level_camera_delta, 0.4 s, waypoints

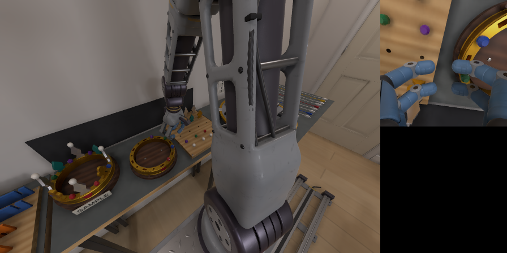R -82 436 456, -9 99 6, -61 -1 -79, 22, tips 18 -18 130, 18 19 130, -18 19 130, -18 -18 131. Camera 487, 0 65 76, 100 0 0

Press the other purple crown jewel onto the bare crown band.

R551534503500530499499t500499500i500500500m500500500r500499499
